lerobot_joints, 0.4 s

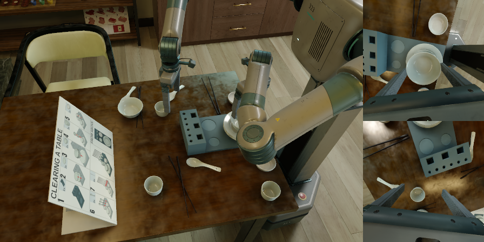R joints 89 30 -110 97 -91 67 -82, 609 -134 135, -1 5 -100, 52 85 4, 127. L joints 68 14 -96 135 67 -98 45, 322 8 139, 0 0 -100, -97 -25 0, 115. Torso joints 796. Base. Camera 809 712 1039, -18 -61 -77, -97 26 2
{"right_j1.pos": 89.2, "right_j2.pos": 29.8, "right_j3.pos": -110.2, "right_j4.pos": 96.7, "right_j5.pos": -91.5, "right_j6.pos": 67.0, "right_j7.pos": -81.7, "right_grip.pos": 99, "left_j1.pos": 67.9, "left_j2.pos": 14.1, "left_j3.pos": -95.8, "left_j4.pos": 135.0, "left_j5.pos": 66.7, "left_j6.pos": -97.5, "left_j7.pos": 45.1, "left_grip.pos": 90, "t1.pos": 796.0, "forward.pos": 0.0, "left.pos": 0.0, "turn_left.pos": 0.0}

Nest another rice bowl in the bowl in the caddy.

{"right_j1.pos": 88.8, "right_j2.pos": 26.9, "right_j3.pos": -110.3, "right_j4.pos": 79.2, "right_j5.pos": -94.1, "right_j6.pos": 66.6, "right_j7.pos": -100.9, "right_grip.pos": 99, "left_j1.pos": 67.8, "left_j2.pos": 13.8, "left_j3.pos": -96.1, "left_j4.pos": 134.7, "left_j5.pos": 66.5, "left_j6.pos": -97.5, "left_j7.pos": 44.7, "left_grip.pos": 79, "t1.pos": 797.0, "forward.pos": 0.1, "left.pos": 0.1, "turn_left.pos": 0.0}
